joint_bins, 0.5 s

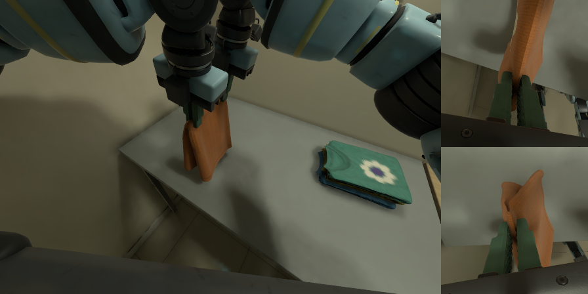R joints 135 3 -81 62 101 -95 -93, 573 42 1049, 5 17 -98, -41 -89 -17, 8. L joints 143 25 -87 106 103 -102 56, 461 92 1049, 15 12 -98, -41 -90 -17, 8. Torso joints 356. Base. Head 6 49. Camera 210 8 1254, 66 7 -75, 10 -99 0

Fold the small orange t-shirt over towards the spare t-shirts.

123 126 138 124 127 147 107 18 146 120 107 125 129 120 142 18 127 128 128 128 128 128
